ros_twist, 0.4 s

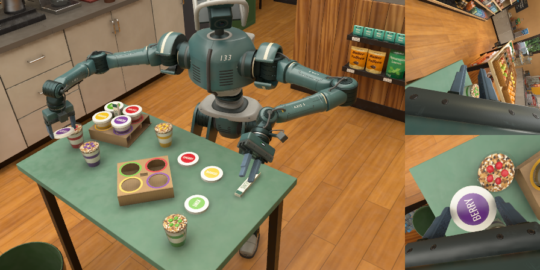R 471 -524 135, -6 -16 -99, -92 40 -1, 86. L 588 307 238, 91 -1 -41, 31 -66 69, 24. Base. Camera 1454 598 1048, -73 -36 -58, -40 91 -6

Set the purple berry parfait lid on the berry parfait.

right_twist: {linear: {x: -0.024, y: 0.063, z: 0.035}, angular: {x: 0.00, y: 0.01, z: 0.71}}
right_gripper: {position: 0.084}
left_twist: {linear: {x: 0.000, y: 0.000, z: 0.000}, angular: {x: 0.00, y: 0.00, z: 0.00}}
left_gripper: {position: 0.024}
cmd_vel: {linear: {x: 0.000, y: 0.000}, angular: {z: 0.000}}
